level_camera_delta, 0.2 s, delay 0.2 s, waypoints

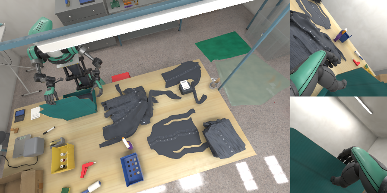R -863 1021 475, 19 70 -69, 19 -72 -67, 51, tips 15 14 125, 21 80 126, 4 80 126, -13 81 121, -27 83 110. L -590 1144 604, -52 28 -81, -85 -30 43, 52, tips 15 -14 124, 21 -80 125, 4 -80 125, -12 -82 121, -27 -82 110. Base. Camera 1450, -7 90 44, 100 8 0

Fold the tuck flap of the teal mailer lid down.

R500500500500500499488t500507500i500495500m500495500r500495500l500497500 L500500500500500500501t500500500i500500500m500499500r500500500 B500500500
